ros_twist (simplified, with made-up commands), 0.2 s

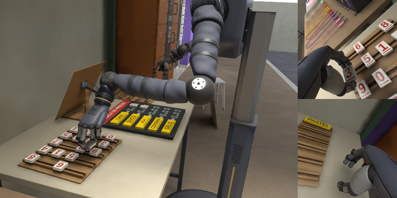R 459 -297 979, 11 21 -97, 99 -9 10, 43, tips 15 18 125, 24 75 126, 6 76 125, -10 40 66, -22 39 59. L 327 581 925, 0 0 -100, 5 -100 0, 34, tips 15 -22 124, 24 -71 126, 7 -71 125, -10 -40 59, -21 -40 54. Base. Camera -164 1169 1344, 40 -86 -32, -89 -44 6

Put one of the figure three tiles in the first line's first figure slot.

right_twist: {linear: {x: 0.000, y: 0.000, z: 0.000}, angular: {x: 0.00, y: 0.00, z: 0.00}}
right_gripper: {position: 0.043}
right_thumb: {thumb_x: 0.000, thumb_y: 0.000, thumb_z: 0.000}
right_index: {index_x: 0.000, index_y: 0.000, index_z: 0.000}
right_middle: {middle_x: 0.000, middle_y: 0.000, middle_z: 0.000}
right_ring: {ring_x: 0.000, ring_y: 0.000, ring_z: 0.000}
right_little: {little_x: 0.000, little_y: 0.000, little_z: 0.000}
left_twist: {linear: {x: 0.056, y: -0.217, z: 0.029}, angular: {x: 0.01, y: 0.00, z: -0.67}}
left_gripper: {position: 0.019}
left_thumb: {thumb_x: 0.000, thumb_y: 0.000, thumb_z: 0.000}
left_index: {index_x: 0.000, index_y: 0.000, index_z: 0.000}
left_middle: {middle_x: 0.000, middle_y: 0.000, middle_z: 0.000}
left_ring: {ring_x: 0.000, ring_y: 0.000, ring_z: 0.000}
left_little: {little_x: -0.001, little_y: -0.006, little_z: -0.011}
cmd_vel: {linear: {x: 0.000, y: 0.000}, angular: {z: 0.00}}
